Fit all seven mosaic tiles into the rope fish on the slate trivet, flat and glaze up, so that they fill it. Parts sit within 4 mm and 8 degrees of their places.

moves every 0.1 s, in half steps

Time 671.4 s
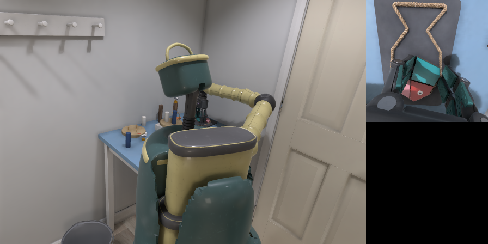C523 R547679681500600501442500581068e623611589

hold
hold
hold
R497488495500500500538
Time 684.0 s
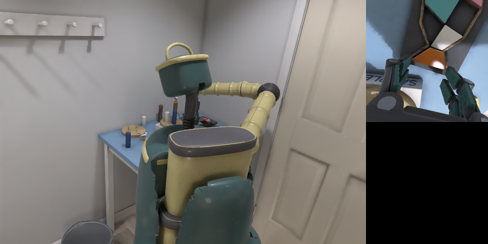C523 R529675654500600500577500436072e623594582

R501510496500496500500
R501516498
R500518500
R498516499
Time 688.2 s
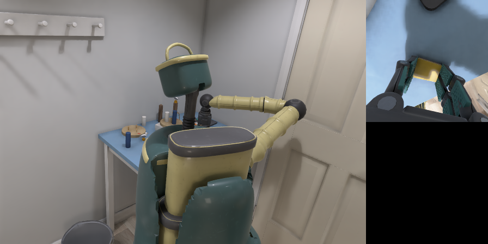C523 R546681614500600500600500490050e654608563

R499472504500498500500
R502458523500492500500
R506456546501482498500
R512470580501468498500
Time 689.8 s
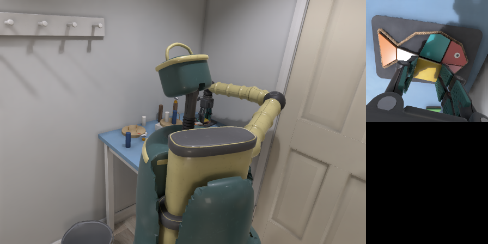C523 R554674671500600500579500561050e633605581

hold
R500504500
R498510499
R498514499
R498514499
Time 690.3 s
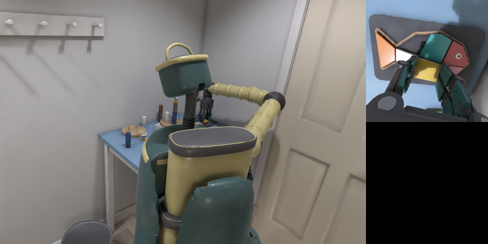C523 R554676671500600500579500561050e633605581

R500510500
R500504500
R500502500
hold
hold
R500500500
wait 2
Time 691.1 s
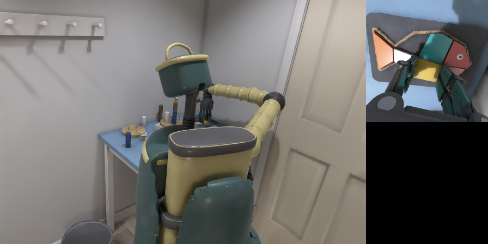C523 R554678671500600500579500561050e633606581

hold
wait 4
R498500499500500500513
hold
hold
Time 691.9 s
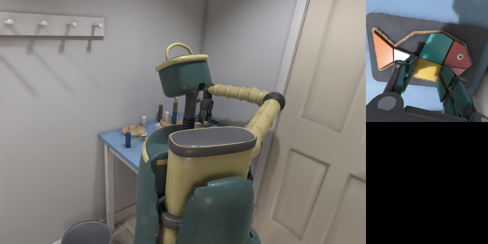C523 R554678671500600500579500561063e633606581

hold
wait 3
R500498500501500498515
R500492500
R503482497
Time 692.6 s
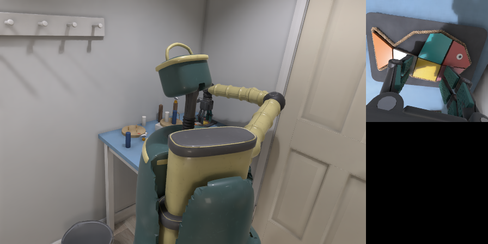C523 R554677671500600500579500561076e632605581

R517474488500506500500
R537474476500512500500
R566482463500522500500
R586494451500528500500
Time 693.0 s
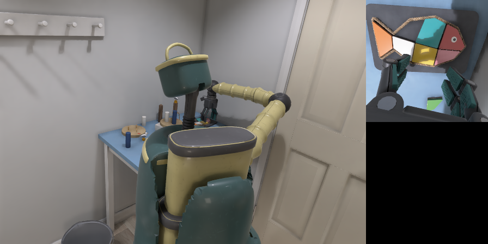C523 R563673667500600500585499553078e641606575

R597504445499532502500
R595514446499532502500
R575526458500524500500
R550536471498516499500
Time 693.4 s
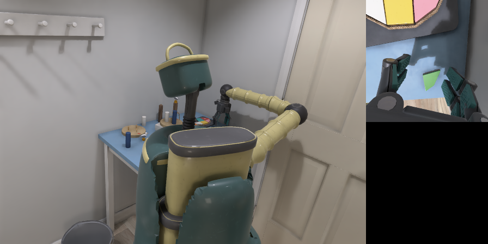C523 R583676656499600501594501534078e658614561

R524530486
R508518494498504499500
R501508498
hold
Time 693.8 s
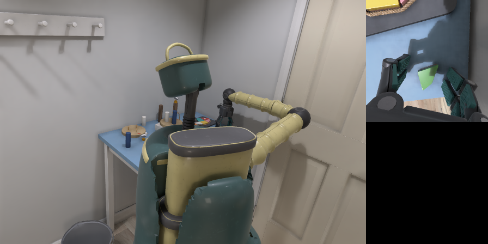C523 R586681654500600500596500529078e660617559

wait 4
R498498499
hold
hold
R498500499500500500460
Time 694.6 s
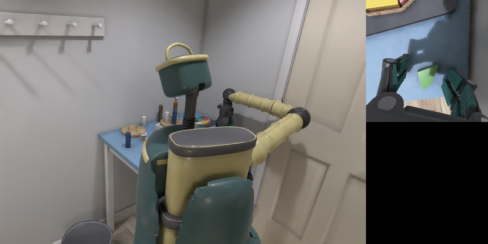C523 R586681654500600500596500529078e660617559

R498502499500500500460
R498502499500500500460
R498500499500500500469
hold
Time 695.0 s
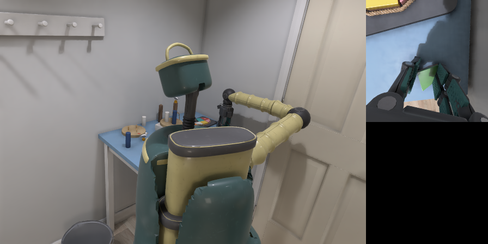C523 R586681654500600500596500529037e660617559

hold
hold
hold
R498486499
R497472500500496500500
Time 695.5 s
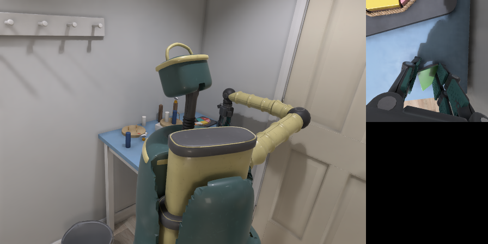C523 R586680654500600500596500529037e660617559

R490458502501484498500
R481454505501470498500
R467466509500448500500
R456486513498426499500
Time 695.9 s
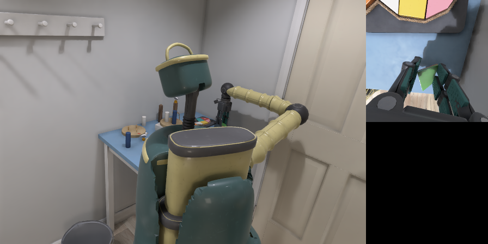C523 R581672656500600500581500558037e657613561

R449496518500414497500e468490533
R448498520500410500500e468494533
R446498518500408500500
R446498518502408501500
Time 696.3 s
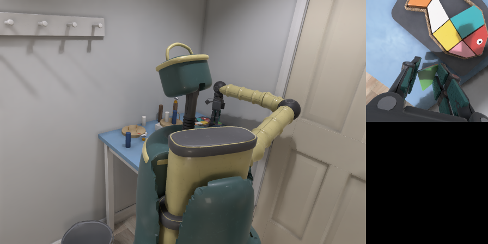C523 R569672660500600500524500597037e649610569

R446500518500408500500
R446498518500408500500
R446498518501408498500
R446498518503408500500
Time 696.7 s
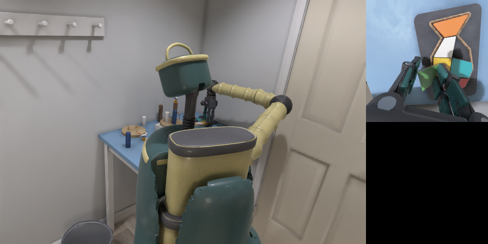C523 R558672664500600500455500589037e641608576

R446498518500408500500
R446500518500408500500
R448500517500410500500
R451500516501414498500
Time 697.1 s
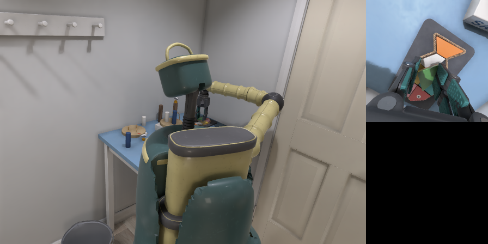C523 R546672668500600500408500539037e631607582

R460504514502430501500
R470508509502448501500
R483508505500470500500
R493506502500488500500
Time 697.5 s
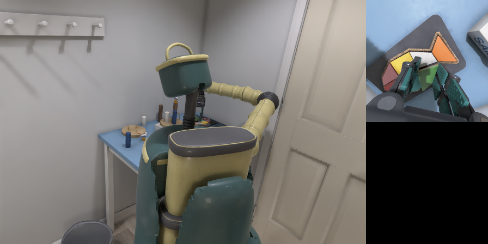C523 R540674670500600500400500507037e626607586

R497502500
hold
hold
R500504500
R500510500
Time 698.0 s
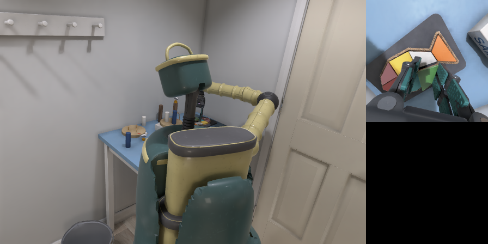C523 R540674670500600500400500506037e626608586

R500514500
R498514499
R498510499
R500506500
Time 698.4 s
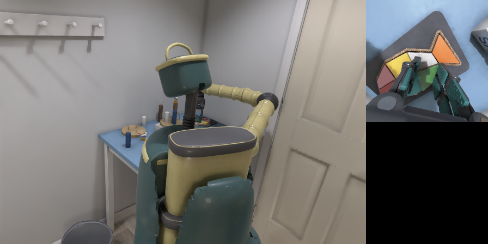C523 R540677670500600500400500506037e626609587

hold
hold
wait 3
R500500500501500498513
hold
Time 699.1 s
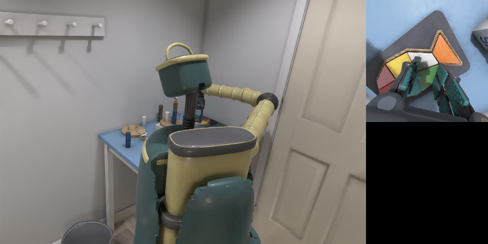C523 R541678670500600500400500506037e626609587

R498500499
hold
hold
hold
R498478499500500500540
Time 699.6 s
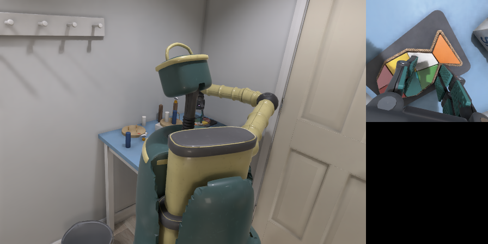C523 R540678670500600500400500506050e626609587

R500456500500500500540e504494495
R506426502500500500540
R513412506500500500539
R516418508
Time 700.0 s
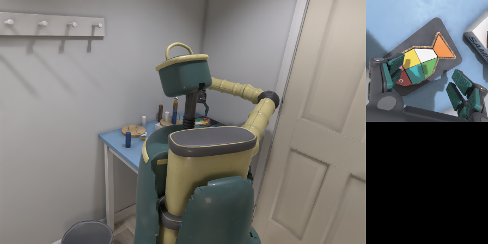C523 R542663671500600500400500506104e626605585

R516440508
R509470505
R502490501
hold
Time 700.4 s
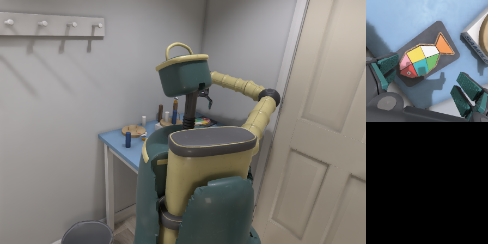C523 R544655673500600500400500506112e626602584

hold
hold
hold
hold
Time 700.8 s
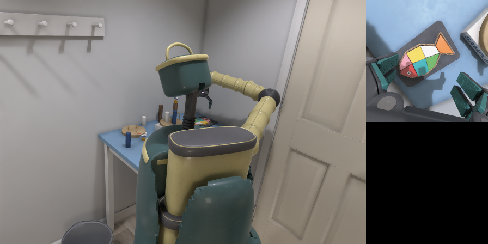C523 R544655673500600500400500506112e626602584

hold
hold
hold
hold
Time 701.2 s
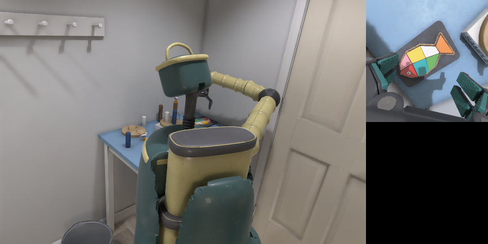C523 R544655672500600500400500506112e626602584

done
